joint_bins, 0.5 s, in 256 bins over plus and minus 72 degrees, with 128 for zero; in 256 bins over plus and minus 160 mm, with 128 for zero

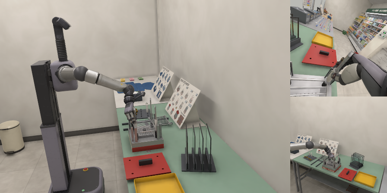R joints 115 63 35 74 -114 -75 144, 489 -555 962, 29 -21 -93, -50 -86 4, 10, tips 12 28 104, 20 51 105, 5 51 104, -8 36 47. Torso joints 827. Base. Camera 362 -1840 1503, 14 95 -29, 98 -17 -6

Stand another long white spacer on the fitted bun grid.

126 127 128 127 129 130 128 0 128 125 129 128 129 129 128 130 129 128 128 128 128 128 128 128
